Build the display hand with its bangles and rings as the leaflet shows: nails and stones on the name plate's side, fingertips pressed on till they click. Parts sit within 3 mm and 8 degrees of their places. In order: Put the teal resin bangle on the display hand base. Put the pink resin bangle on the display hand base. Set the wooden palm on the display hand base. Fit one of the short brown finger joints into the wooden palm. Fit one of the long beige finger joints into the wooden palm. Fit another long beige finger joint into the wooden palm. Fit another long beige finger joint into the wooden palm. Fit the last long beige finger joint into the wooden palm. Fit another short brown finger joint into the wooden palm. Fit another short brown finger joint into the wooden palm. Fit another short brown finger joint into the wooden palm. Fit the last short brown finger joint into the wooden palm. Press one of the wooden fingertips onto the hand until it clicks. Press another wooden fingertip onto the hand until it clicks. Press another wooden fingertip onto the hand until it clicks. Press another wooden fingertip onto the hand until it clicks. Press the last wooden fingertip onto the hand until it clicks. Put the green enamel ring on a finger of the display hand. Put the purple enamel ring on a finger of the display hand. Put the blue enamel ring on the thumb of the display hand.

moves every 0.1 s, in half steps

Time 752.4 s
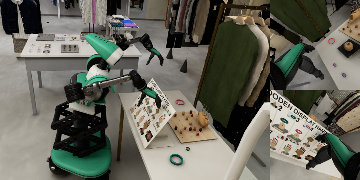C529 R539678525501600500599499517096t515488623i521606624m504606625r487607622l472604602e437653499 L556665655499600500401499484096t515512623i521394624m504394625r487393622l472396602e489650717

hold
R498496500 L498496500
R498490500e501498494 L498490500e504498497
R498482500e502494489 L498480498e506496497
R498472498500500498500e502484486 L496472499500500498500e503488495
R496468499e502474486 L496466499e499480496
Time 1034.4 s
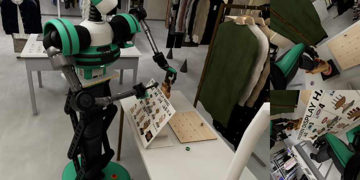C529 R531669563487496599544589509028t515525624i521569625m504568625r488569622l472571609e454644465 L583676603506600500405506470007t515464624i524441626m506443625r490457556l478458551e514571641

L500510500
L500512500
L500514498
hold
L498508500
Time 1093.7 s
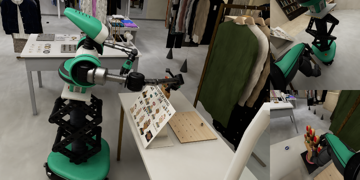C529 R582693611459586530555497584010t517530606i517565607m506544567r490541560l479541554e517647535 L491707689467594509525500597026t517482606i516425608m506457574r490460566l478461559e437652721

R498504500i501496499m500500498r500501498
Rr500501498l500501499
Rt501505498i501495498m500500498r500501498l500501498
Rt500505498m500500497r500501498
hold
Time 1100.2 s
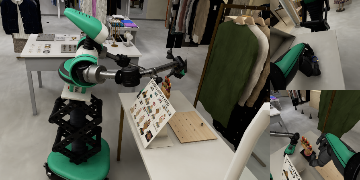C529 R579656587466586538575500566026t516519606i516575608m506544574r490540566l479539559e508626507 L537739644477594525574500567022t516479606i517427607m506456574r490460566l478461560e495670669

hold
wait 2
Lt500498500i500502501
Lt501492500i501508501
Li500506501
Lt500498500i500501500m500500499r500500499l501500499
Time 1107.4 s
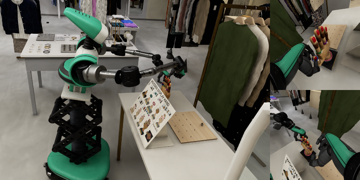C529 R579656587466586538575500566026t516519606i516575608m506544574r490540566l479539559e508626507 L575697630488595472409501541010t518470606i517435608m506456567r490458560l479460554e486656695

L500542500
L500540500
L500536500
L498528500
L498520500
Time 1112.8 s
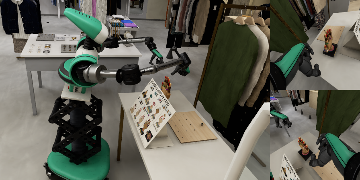C529 R584647580466586538575500566026t516519606i516575608m506544574r490540566l479539559e509624509 L559670658488596473409500541025t516481606i516425607m506456574r490460566l478461559e468646712

hold
hold
L500500500
hold
hold
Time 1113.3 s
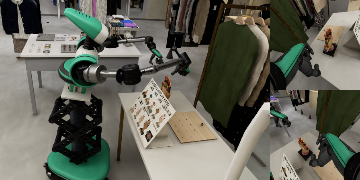C529 R584647580466586538575500566026t516519606i516575608m506544574r490540566l479539559e509624509 L559670659488596473409500541025t516481606i516425607m506456574r490460566l478461559e467646712

hold
hold
hold
hold
hold
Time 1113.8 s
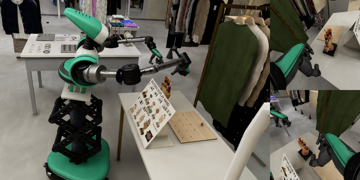C529 R584647580466586538575500566026t516519606i516575608m506544574r490540566l479539559e509624509 L559670659488596473409500541025t516481606i516425607m506456574r490460566l478461559e467646712

done
